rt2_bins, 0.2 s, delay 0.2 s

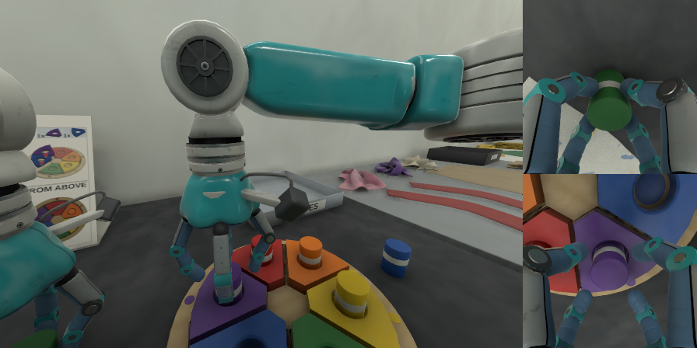R 353 25 71, -2 -2 -100, -11 99 -2, 53, tips 0 -33 123, 34 0 123, 0 34 123, -33 0 123. L 289 191 41, -1 1 -100, 46 -89 -1, 30, tips 0 21 122, 22 0 122, 0 -22 122, -21 0 123. Base. Camera 171 -6 242, 96 -6 -27, -7 -100 0

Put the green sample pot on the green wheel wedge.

0 130 115 143 128 128 123 147 128 128 128 128 128 128 128 128 128 128 128 128 127 129 133 128 128 128 227 128 128 128 128 128 128 128 128 128 128 128 128 128 128 128
